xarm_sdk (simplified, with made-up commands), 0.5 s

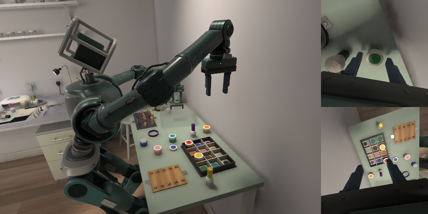R 500 -305 361, 0 1 -100, -100 6 0, 57. L 589 420 45, 1 0 -100, 75 -66 1, 56. Base. Camera 151 -868 596, 20 89 -41, 96 -26 -7
right.set_servo_cartesian([500.0, -304.8, 361.3, 179.7, 0.5, -93.4])
right.set_gripper_position(439)
left.set_servo_cartesian([589.2, 419.7, 44.7, 179.6, -0.1, 48.4])
left.set_gripper_position(437)
base.move(0.0, 0.0, 0.0)

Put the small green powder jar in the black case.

right.set_servo_cartesian([499.8, -304.9, 361.4, 179.8, 0.5, -93.4])
left.set_servo_cartesian([589.3, 418.8, 37.7, 179.6, -0.1, 48.3])
left.set_gripper_position(297)
base.move(0.0, -0.2, 0.0)
